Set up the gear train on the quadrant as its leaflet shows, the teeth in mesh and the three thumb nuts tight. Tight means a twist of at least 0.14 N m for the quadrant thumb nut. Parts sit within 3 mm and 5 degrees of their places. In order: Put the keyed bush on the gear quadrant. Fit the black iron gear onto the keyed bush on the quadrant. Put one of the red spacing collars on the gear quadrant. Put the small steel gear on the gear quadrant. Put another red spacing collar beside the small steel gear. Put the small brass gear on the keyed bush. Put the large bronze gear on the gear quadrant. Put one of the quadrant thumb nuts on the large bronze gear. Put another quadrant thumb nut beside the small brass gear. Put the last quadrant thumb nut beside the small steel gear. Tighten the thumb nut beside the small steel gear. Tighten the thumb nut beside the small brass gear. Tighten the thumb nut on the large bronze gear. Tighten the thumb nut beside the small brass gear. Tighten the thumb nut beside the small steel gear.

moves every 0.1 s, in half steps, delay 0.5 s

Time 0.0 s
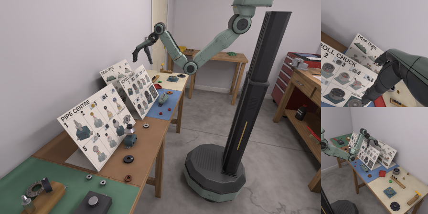C530 R470582566500600500406500533115t519487648i527625649m505626650r484626645e558587557

hold
Rm500498500
Ri497500500m500477498r500488501
Ri495500500m501448482r500451492
Ri493500499m502435455r502430465
Rm502453450r503440438
Rm502479464r504472444
Rm501495485r501494469
Rm500498492
Rm500500494
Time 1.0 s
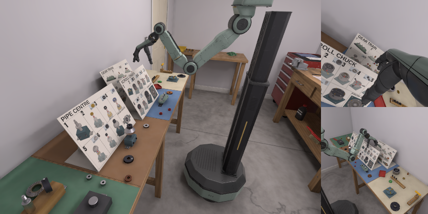C530 R470582566500600500406500533099t519487648i524624649m506586640r483593643e558587557

B504500500
B515500500
B529500500
B540500501
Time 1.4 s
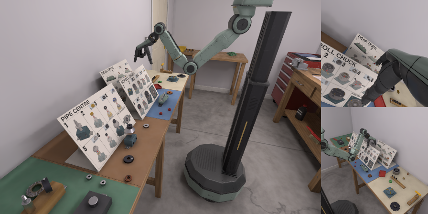C530 R470582566500600500406500533081t520487647i520621650m508552595r487549581e558587557

B546500501
B548500501
B545500500
B537500500
